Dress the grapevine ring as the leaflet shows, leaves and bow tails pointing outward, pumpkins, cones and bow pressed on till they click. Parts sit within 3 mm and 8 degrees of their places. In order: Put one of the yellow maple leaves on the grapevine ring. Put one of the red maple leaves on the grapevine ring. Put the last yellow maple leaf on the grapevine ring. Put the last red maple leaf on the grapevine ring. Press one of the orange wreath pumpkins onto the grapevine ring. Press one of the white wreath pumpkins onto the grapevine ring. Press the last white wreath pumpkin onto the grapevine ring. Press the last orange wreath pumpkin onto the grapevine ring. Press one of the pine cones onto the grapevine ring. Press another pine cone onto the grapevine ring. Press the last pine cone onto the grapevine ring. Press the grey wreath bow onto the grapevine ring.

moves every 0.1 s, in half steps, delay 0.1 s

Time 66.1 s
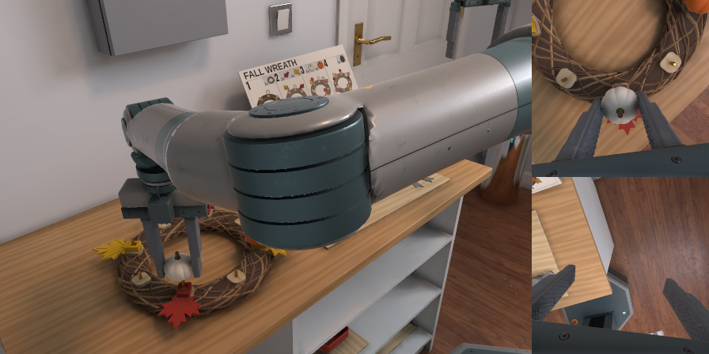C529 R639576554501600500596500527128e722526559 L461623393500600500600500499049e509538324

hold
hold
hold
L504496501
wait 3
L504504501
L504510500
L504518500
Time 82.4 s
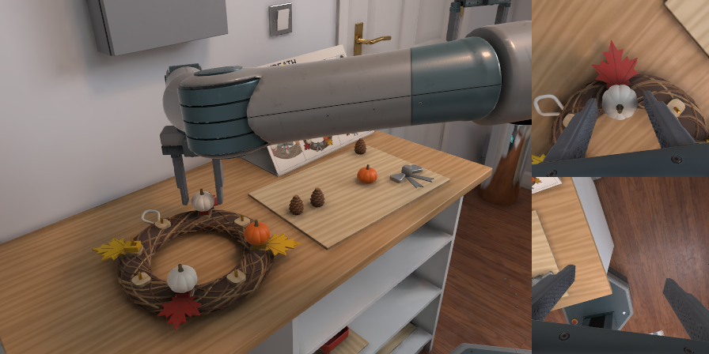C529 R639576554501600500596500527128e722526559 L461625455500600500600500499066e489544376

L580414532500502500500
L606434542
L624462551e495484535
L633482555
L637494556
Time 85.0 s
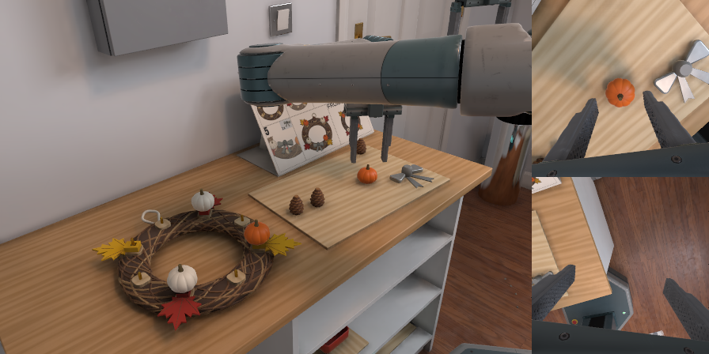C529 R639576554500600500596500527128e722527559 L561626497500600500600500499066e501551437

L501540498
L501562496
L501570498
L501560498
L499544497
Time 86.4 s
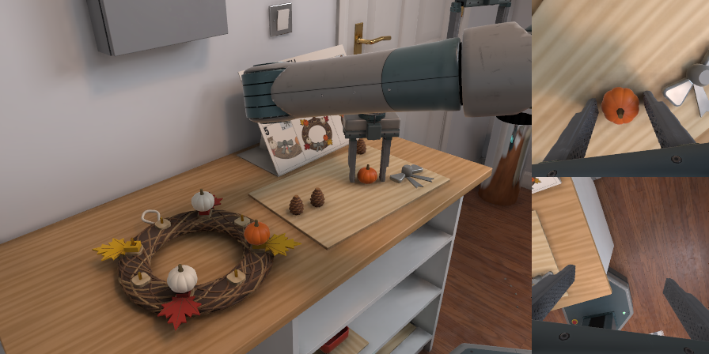C529 R639576554500600500596500527128e722526559 L561640497500600500600500499066e503559437

hold
hold
hold
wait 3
L501482498
L499462497
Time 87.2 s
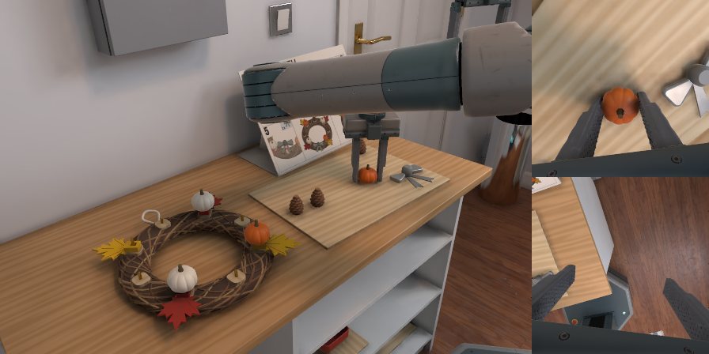C529 R639576554500600500596500527128e722526559 L561640497500600500600500499049e503559437

L492432493
L482410487e482442485
L460394476
L440390462
L417402449
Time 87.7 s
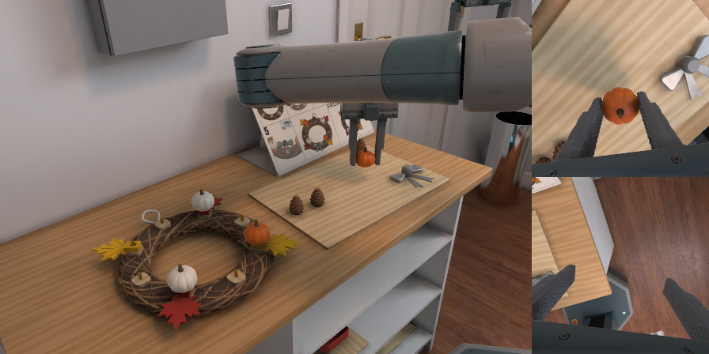C529 R639576554500600500596500527128e722526559 L557625495500600500600500498049e500551434

L399418438
L388438434
L381452429
L378466428e472474378
L374476426
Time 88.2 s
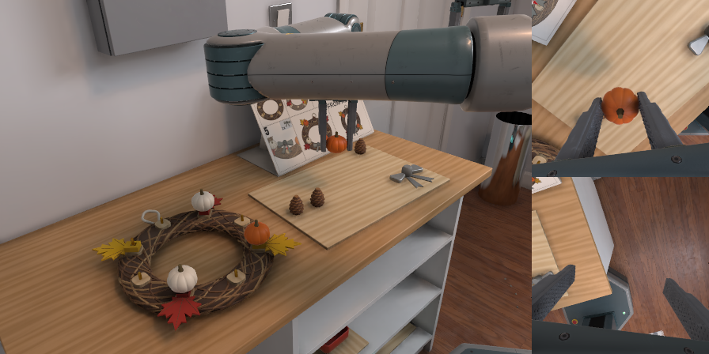C529 R639576554500600500596500527128e722526559 L536610483501600500600499498049e492541413

L374484426
L374490426
L372494426
L372498426
L372498426e504498410
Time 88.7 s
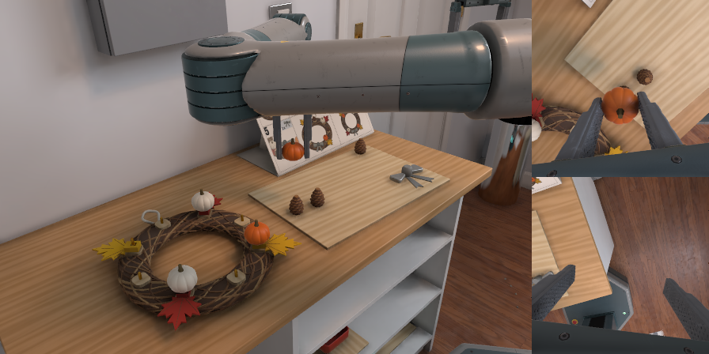C529 R639576554500600500596500527128e722527559 L510607469501600500600499498049e488538388

L374498426e506492417
L374498426
L375498424
L374498426
L374498426
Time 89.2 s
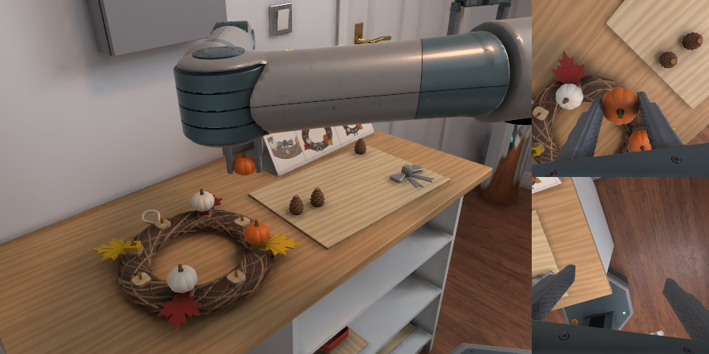C529 R639576554501600500596500527128e722526559 L483608454501600500600499498049e490538370

L374500426
L374504426
L374508426e503498480
L374512426
L376518427
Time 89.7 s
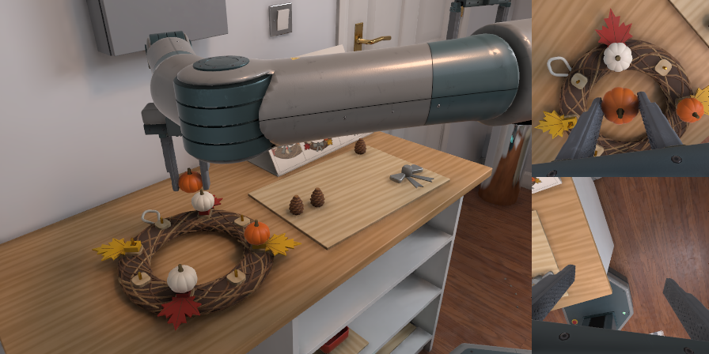C529 R639576554501600500596500527128e722526559 L457609439501600500600499498049e491539362

L380528428
L389540436
L404552444
L431556461
L458554475
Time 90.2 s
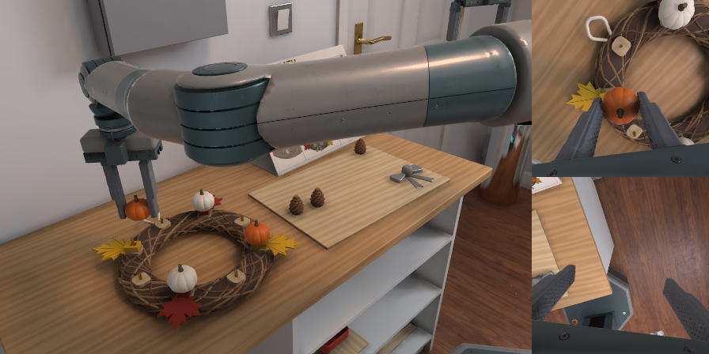C529 R639576554501600500596500527128e722526559 L434616426502600500600498499049e491540364

L481536488
hold
L500504500
hold
hold
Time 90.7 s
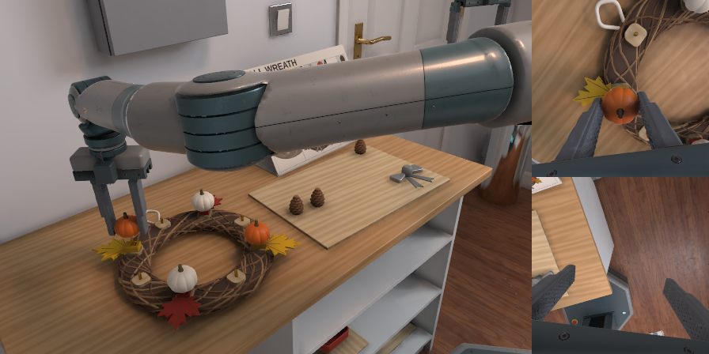C529 R639576554501600500596500527128e722526559 L429623424500600500600500499049e491543366

hold
hold
hold
L506496502
L507496503
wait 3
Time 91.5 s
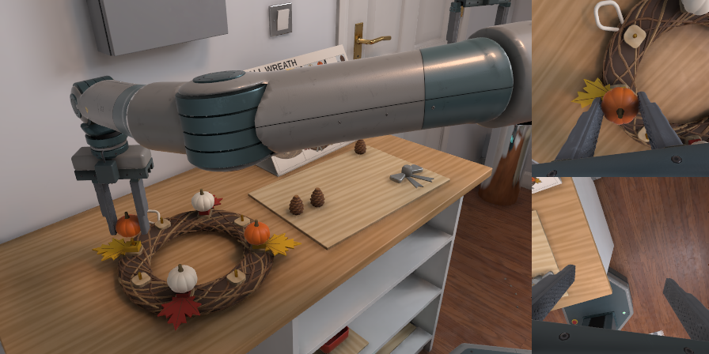C529 R639576554501600500596500527128e722526559 L430623425500600500600500499049e491543366

L503502499
L503510499
L503518499
L503522499
L503524499
L503524499e498504510
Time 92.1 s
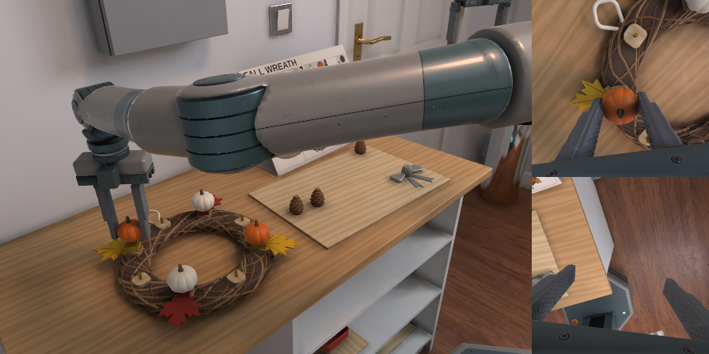C529 R639576554501600500596500527128e722526560 L430626424500600500600500499049e491544366

L504526501
L502524501
L504520501502500501500
L503522499
hold
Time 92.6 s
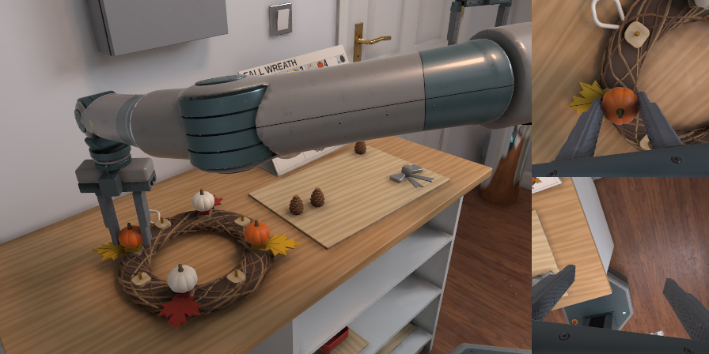C529 R640576553500600500596500527128e722526560 L430629424500600500600500499049e491545367

L503518499
L504506500
L504494500
L504492500
hold
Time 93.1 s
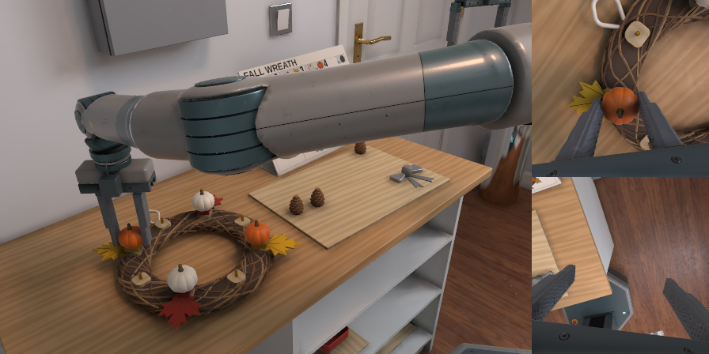C529 R639576554501600500596500527128e722527560 L430629424500600500600500499049e491545366

hold
L504492501
hold
hold
L503496499
hold
hold
hold
L503496499
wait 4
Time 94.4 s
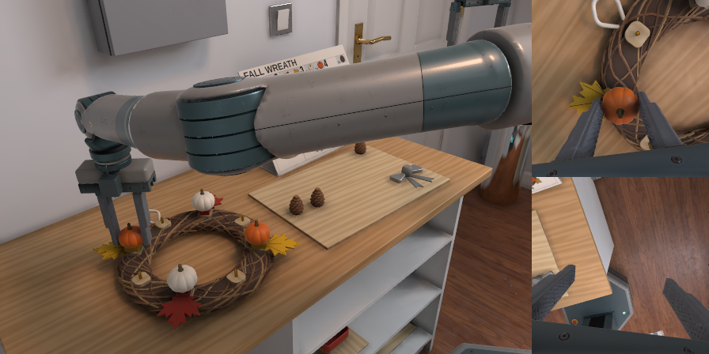C529 R639576554501600500596500527128e722526559 L430629425500600500600500498049e491545366

L503496499500500500512
hold
hold
hold
L504486501
L504464500
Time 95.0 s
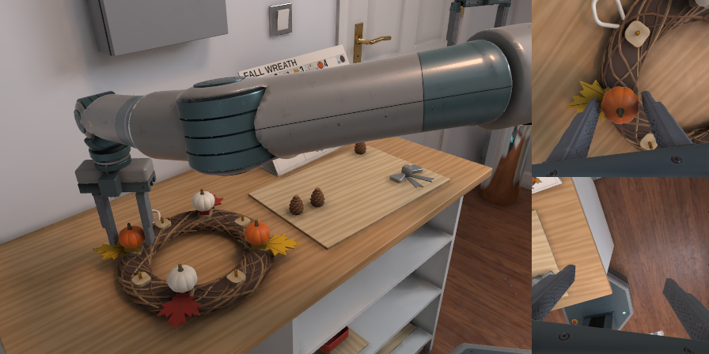C529 R639576554501600500596500527128e722527559 L430629424500600500600500498061e491545366

L513436505500502500500
L530412511500504500500
L557408526500508500500
L586420539500510500500
L609444550500510500500
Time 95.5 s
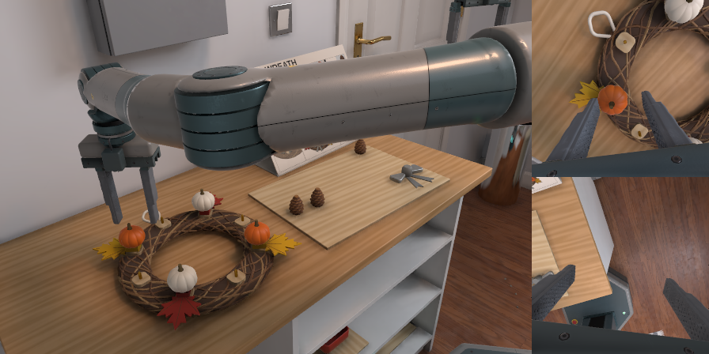C529 R639576554501600500596499527128e722527559 L435616427500600500600500496061e491541363

L624468558498510499500e503488486
L630486558498510499500e499490497
L631494561499510497500
L633498561501510498500
L633500561501510498500
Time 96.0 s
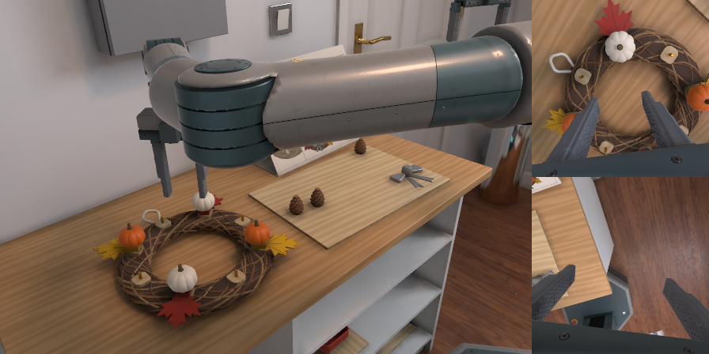C529 R639576554501600500596499527128e722527560 L459610438499600500599501489061e492539359

L635500562501510498500
L635500562500510496500
L635500562500510496500
L633500561501510498500e487498561
L632504559501510498500
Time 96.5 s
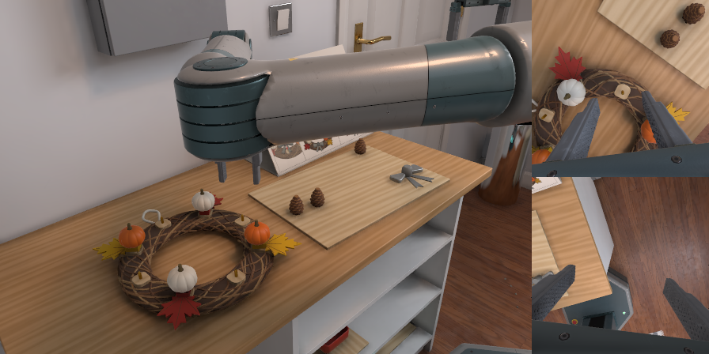C529 R639576554501600500596500527128e722527560 L486610451499600500598501482061e491539365

L630514558501510498500
L619534554501510498500
L601558545501510498500
L571570532501508498500
L544570519501506498500
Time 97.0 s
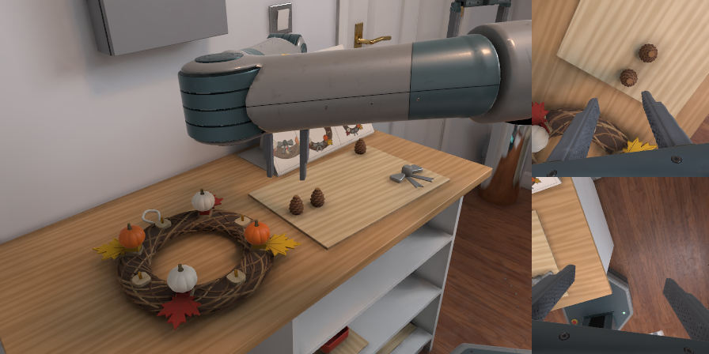C529 R639576554501600500596500527128e722527560 L510617462499600500597501475061e489541379

L521552508
L510530502
hold
hold
hold
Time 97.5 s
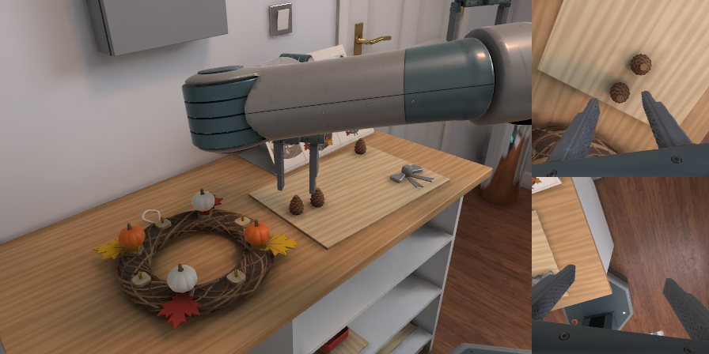C529 R639576554501600500596500527128e722527560 L514625464500600500596500473061e489546383

hold
hold
hold
L499500497
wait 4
L501518498500500500488
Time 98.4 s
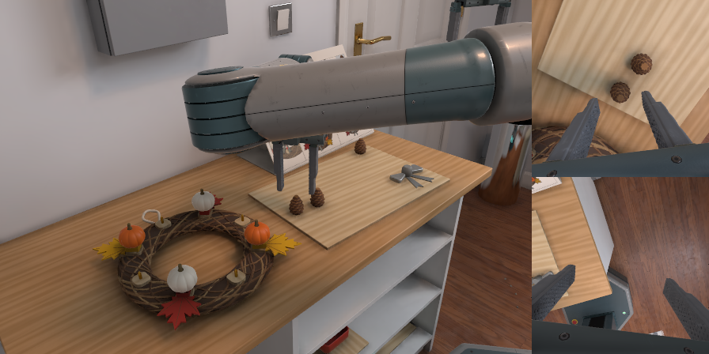C529 R639576554501600500596500527128e722527559 L513626464500600500596500473061e489546383

L501538498e501512509
L503558499e501518513
L501564498
L501556498
L501542498
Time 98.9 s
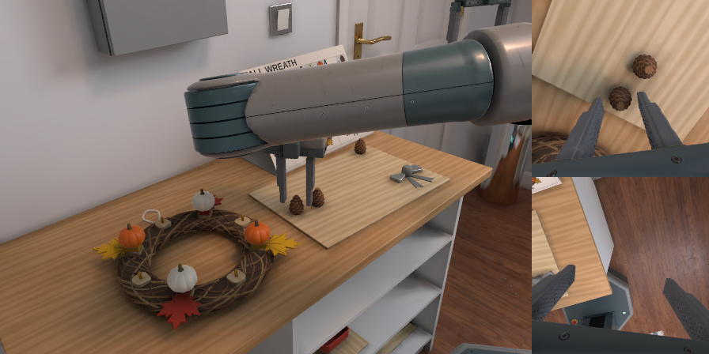C529 R639576554501600500596500527128e722526560 L513635463500600500596500473049e489549384

hold
L503510499
hold
hold
hold
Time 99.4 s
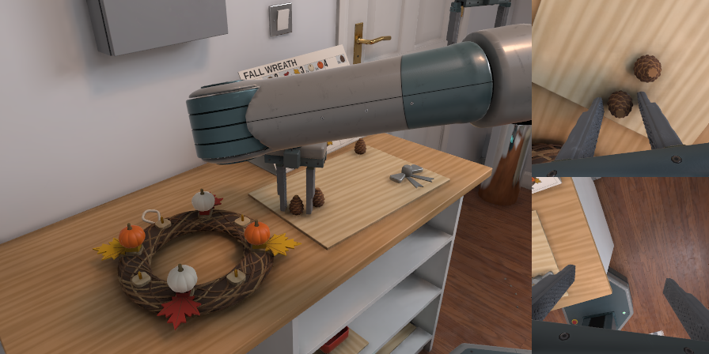C529 R639576554501600500596500527128e722526559 L513639463500600500596500473049e489551384

L501498498500500500468
hold
hold
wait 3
L502484501
L501466498
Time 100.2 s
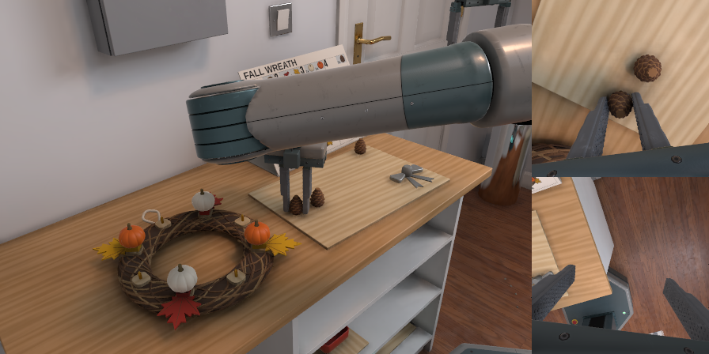C529 R639576554501600500596500527128e722526559 L513639463500600500596500473034e489551384

L491442495
L480424486
L455424472
L431432457
L410454444
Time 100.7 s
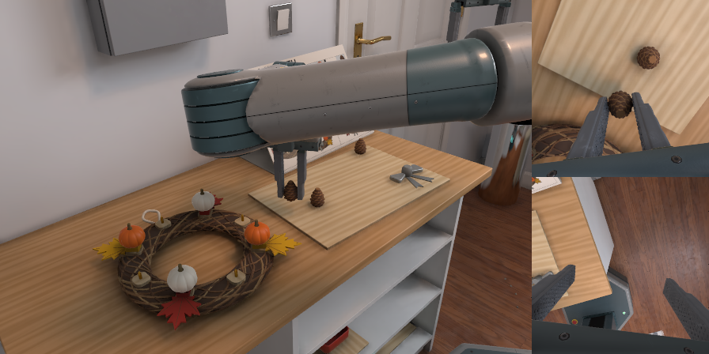C529 R639576554501600500596500527128e722526560 L509627461500600500596500473034e489547380

L399474438
L399492438
L404500442e509490448
L423506454
L443510465
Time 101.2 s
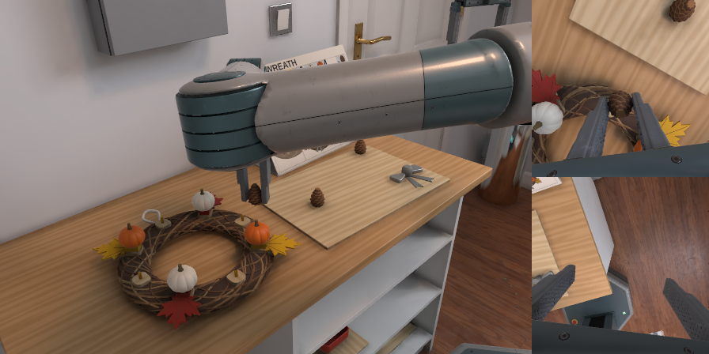C529 R639576554501600500596500527128e722526559 L489623450501600500596499473034e491543366

L467508479
hold
hold
hold
hold
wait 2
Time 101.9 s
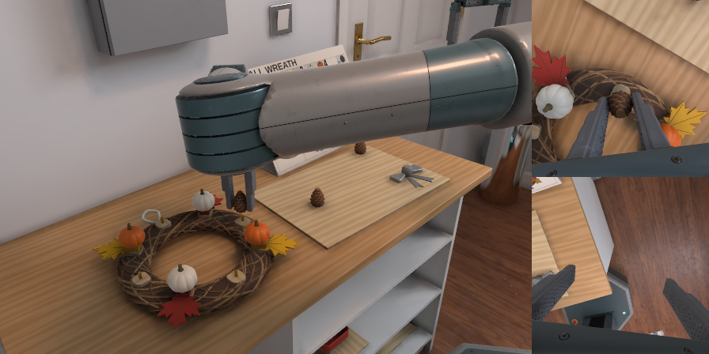C529 R639576554501600500596500527128e722526560 L483625446500600500596500473034e491543362

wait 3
L504504500
L504512500
L504520500
L503524499
L501526498
L501524498
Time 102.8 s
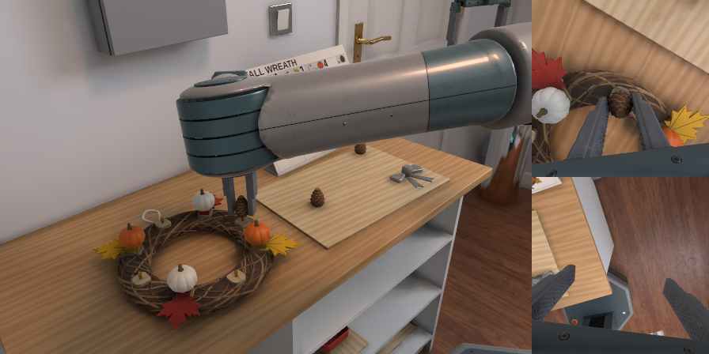C529 R639576554501600500596500527128e722526559 L484628446500600500596500473034e491544363

L503524499
L503524499
L503522499
L503522499
hold
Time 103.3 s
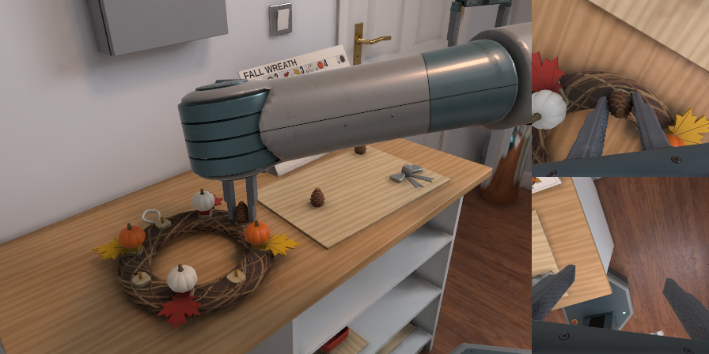C529 R640576553500600500596500527128e722526560 L483632446500600500596501473034e491545363

L503516499
L503502499
L503490499
L503486499
hold
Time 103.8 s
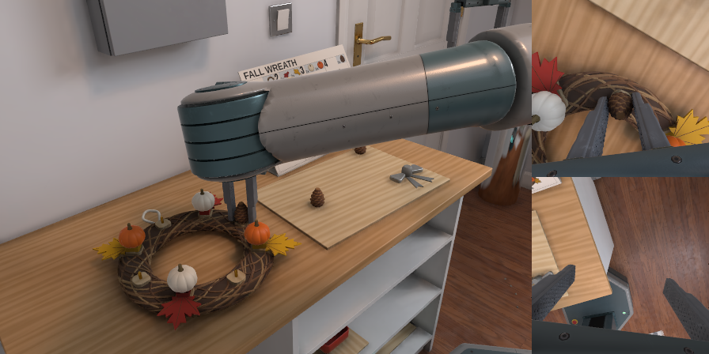C529 R639576554501600500596500527128e722527560 L483633446500600500596500473034e491546364

hold
hold
hold
hold
L503498499
hold
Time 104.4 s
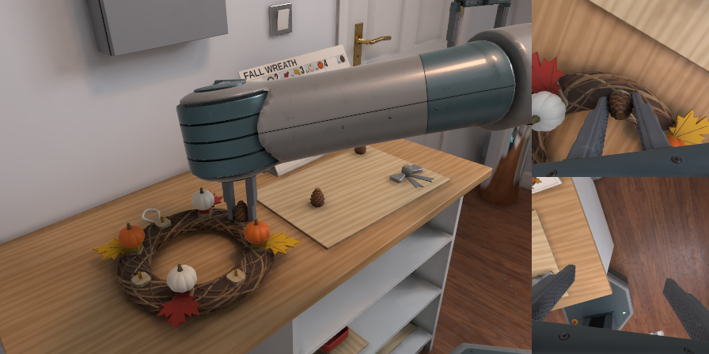C529 R639576554501600500596500527128e722526559 L483632446500600500596500473034e491545363

hold
hold
hold
L503494499500500500516
hold
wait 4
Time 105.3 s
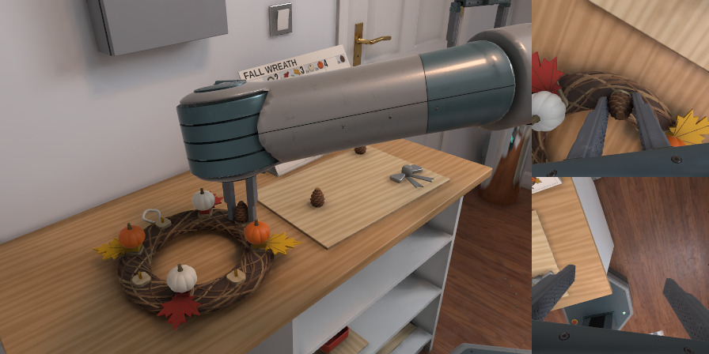C529 R639576554501600500596500527128e722526559 L483632446500600500596500473050e491545363

hold
hold
L500494500
L502474501
L506448502
L522418510
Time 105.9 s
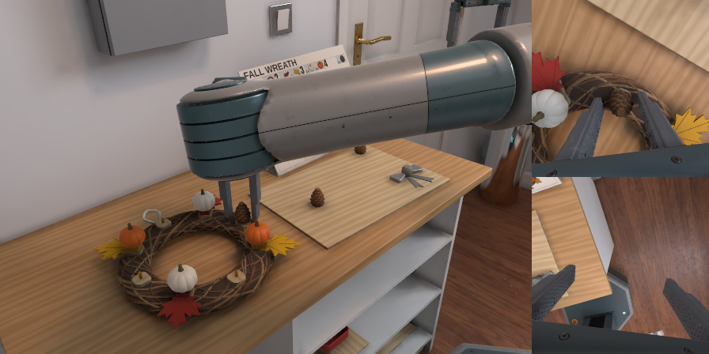C529 R639576554501600500596500527128e722526560 L483630446500600500596500473050e491545363

L541406522
L574420541
L600448557
L619474569e485492584
L629490573
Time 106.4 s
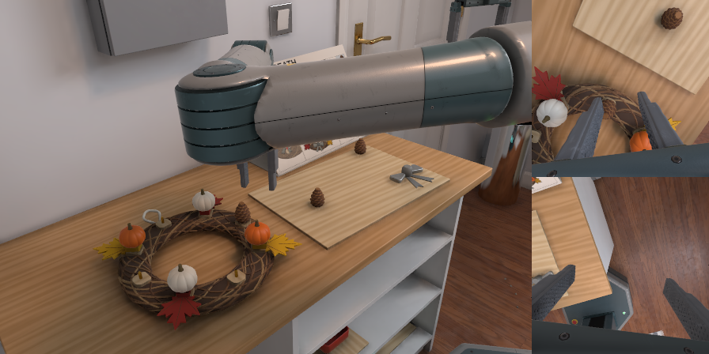C529 R639576554501600500596500527128e722526560 L495615453500600500596500473050e490542367

L630496573
L629504573
L615526563
L595548553
L562560534
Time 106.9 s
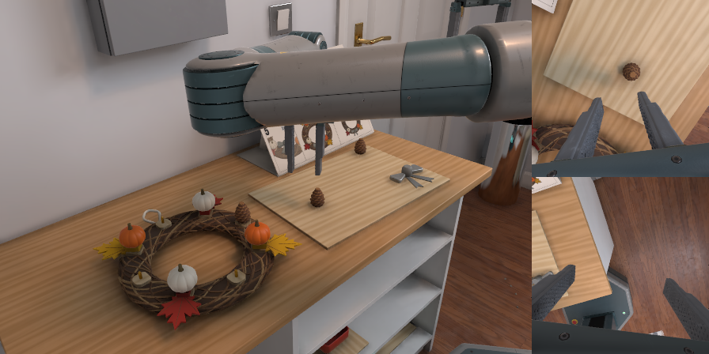C529 R639576554501600500596500527128e722527560 L522618469499600500596500473050e489544391

L536556518
L515538506
hold
hold
hold
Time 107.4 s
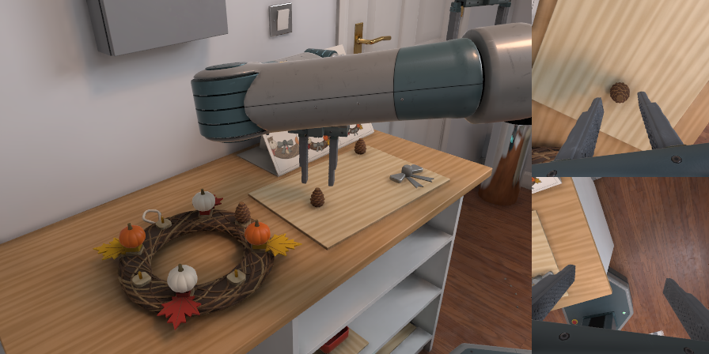C529 R639576554501600500596500527128e722527559 L527625471500600500596500473050e489548396

hold
hold
hold
L499498497
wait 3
L501518498
L501540496
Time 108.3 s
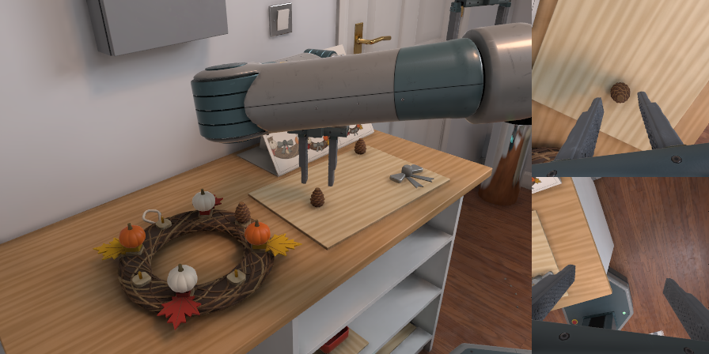C529 R639576554501600500596500527128e722527559 L526625471500600500596500473050e489548395

L501560496
L501566498e504530506
L501556498e503520508
L501542498e502516505
L501522498
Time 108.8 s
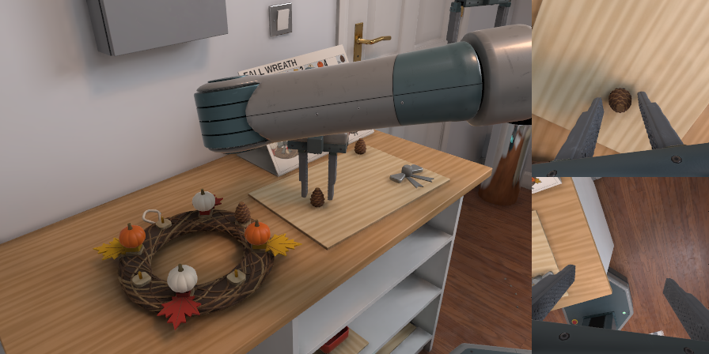C529 R639576554501600500596500527128e722526560 L526636471500600500596500473050e490553396

hold
hold
hold
L501498498500500500468
hold
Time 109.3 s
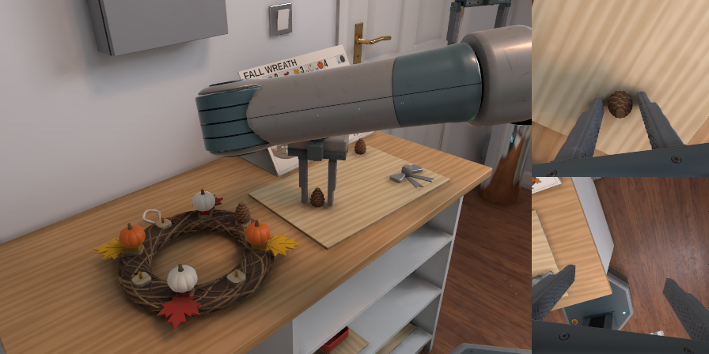C529 R639576554501600500596500527128e722527559 L526639471500600500596500473050e490554396

hold
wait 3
L501484498
L501464498
L497434497
L493410495
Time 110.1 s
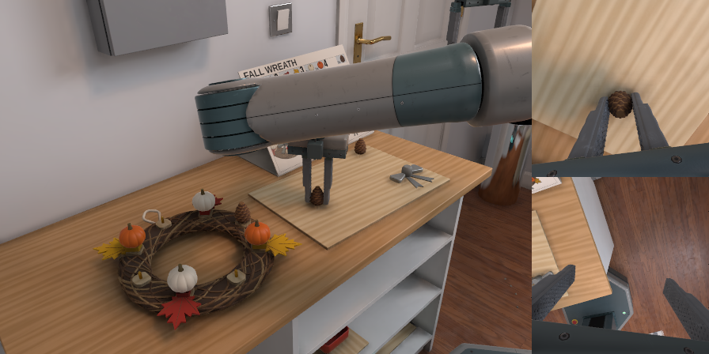C529 R639576554501600500596500527128e722527559 L526637471500600500596500473032e490553396

L477390493
L460382487
L431394478e496446456
L408414471e497454445
L387444465e499466435
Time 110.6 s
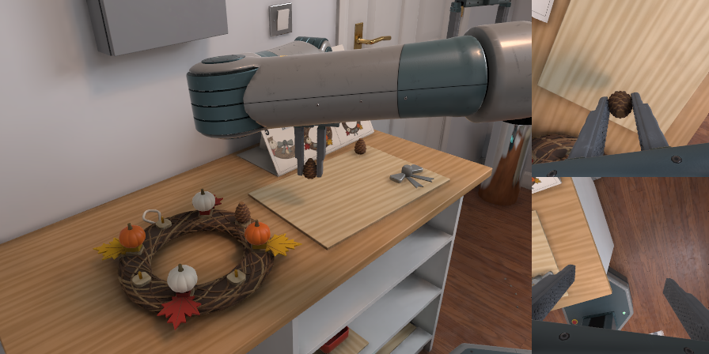C529 R639576554500600500596500527128e722527560 L520617469500600500596500473032e489544390

L376470461
L368486458
L366494459
L366498459
L366500458
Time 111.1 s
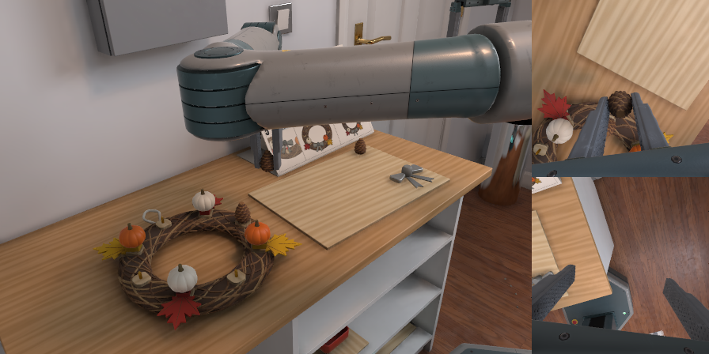C529 R639576554500600500596500527128e722527559 L495610462501600500596499473032e489540377

L366500458
L366498458e502494484
L366498459
L367498460
L369510461
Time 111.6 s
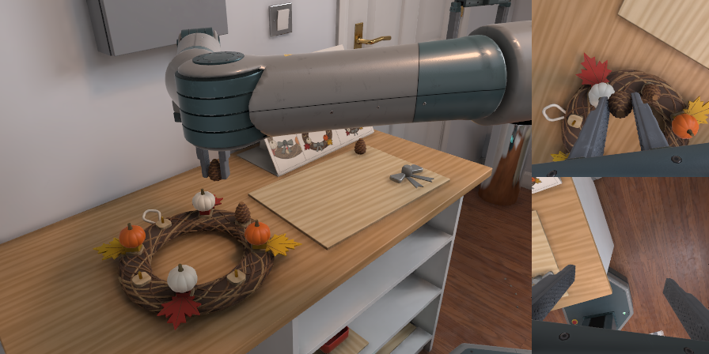C529 R639576554501600500596500527128e722527559 L467610454501600500596499473032e490539372

L373524462
L391548467
L414566474500500504500
L444570483
L471562493
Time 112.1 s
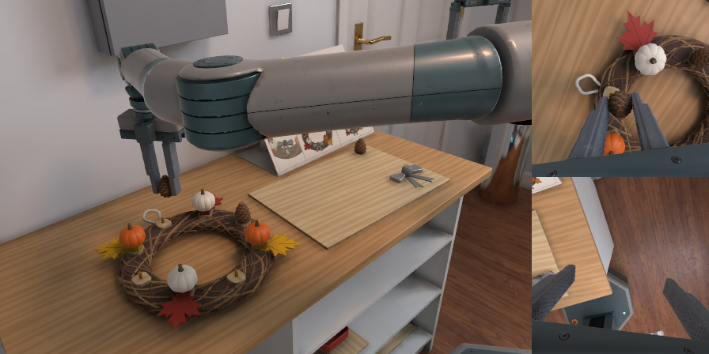C529 R639576554501600500596500527128e722527559 L443616447502600500596498473032e489542376

L488540498
L498520499
hold
hold
hold
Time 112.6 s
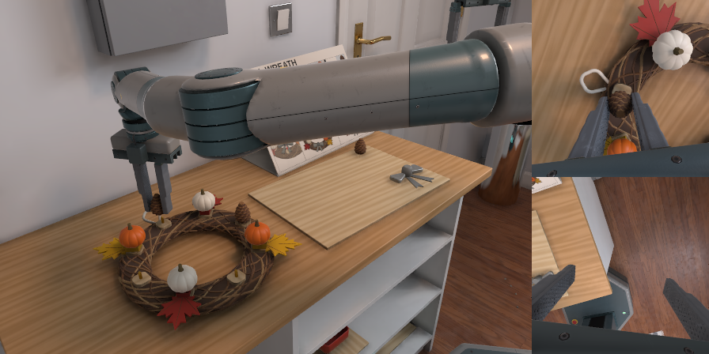C529 R639576554501600500596500527128e722527559 L439625446500600500596500473032e489546378

hold
hold
L504496500
hold
L504496500
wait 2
L504504500
L504512500
L504520500e501504509
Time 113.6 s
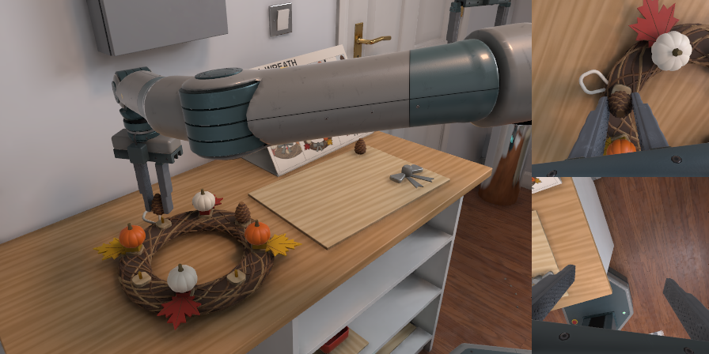C529 R639576554501600500596500527128e722527559 L439625446500600500596500473032e489546378

L503524499e501504509
L503524499
L503524499
L503524499
L503524499
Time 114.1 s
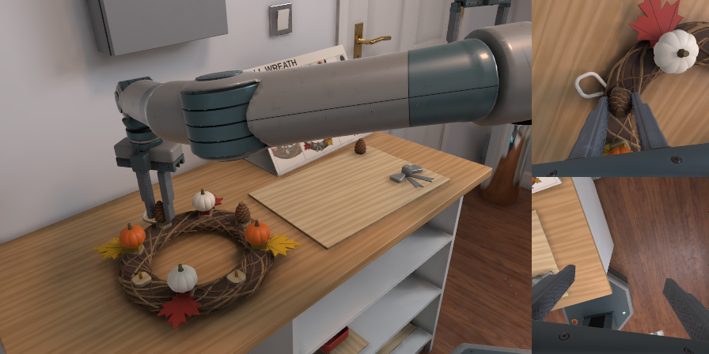C529 R639576554501600500596500527128e722526559 L439630446500600500596500473032e489547378

L503520499
L503522499
hold
L501518498
L503504497
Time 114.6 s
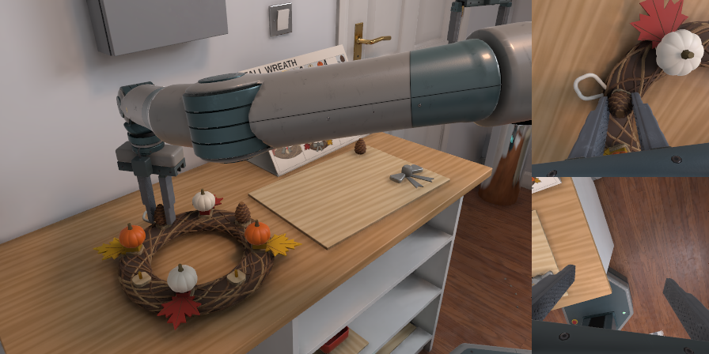C529 R640576554500600500596500527128e722526560 L439632447499600501596501474032e489548379

L503492497
L503490497
hold
hold
L503490499
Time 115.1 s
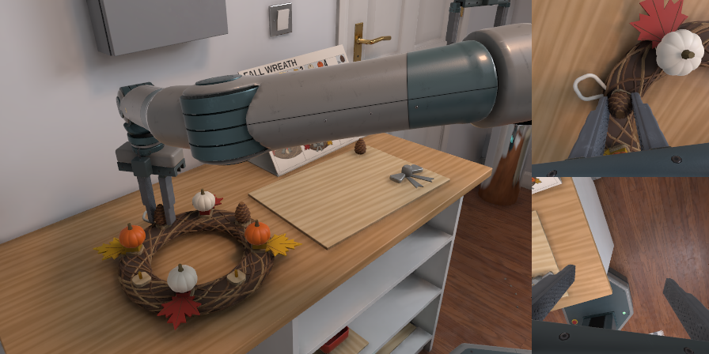C529 R639576554501600500596499527128e722526560 L439632447499600500596501473032e489548378

hold
hold
hold
L503496499500500500500
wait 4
L503494499500500500518
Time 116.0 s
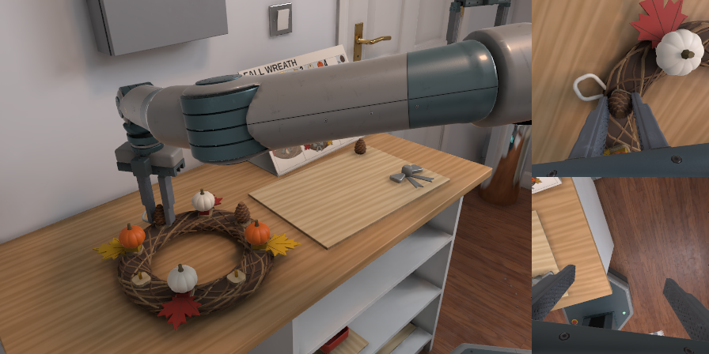C529 R639576554501600500596499527128e722526559 L439632446499600500596501473032e489548378

hold
hold
hold
L504488500
L504466500
